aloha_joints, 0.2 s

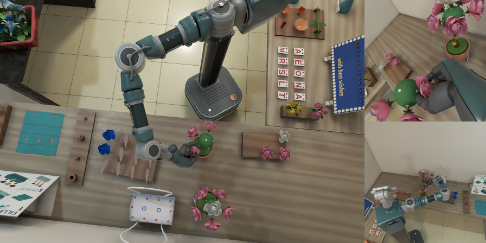R joints 98 97 -116 81 145 -64 -6, 397 -446 261, -18 82 -55, 93 -4 -36, 11, tips 15 27 124, 16 62 125, 7 44 65, -11 42 58, -22 41 53. Torso joints 830. Base. Camera 467 -546 1238, -20 11 -97, 49 87 0
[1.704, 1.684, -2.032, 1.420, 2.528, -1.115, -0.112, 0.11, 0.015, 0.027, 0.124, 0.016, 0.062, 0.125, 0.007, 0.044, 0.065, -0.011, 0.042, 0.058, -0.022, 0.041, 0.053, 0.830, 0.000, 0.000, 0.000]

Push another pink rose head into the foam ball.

[1.678, 1.806, -1.988, 1.563, 2.460, -0.965, 0.028, 0.00, 0.015, 0.033, 0.123, 0.016, 0.056, 0.124, 0.007, 0.044, 0.065, -0.011, 0.042, 0.058, -0.021, 0.041, 0.052, 0.830, 0.000, 0.000, 0.000]
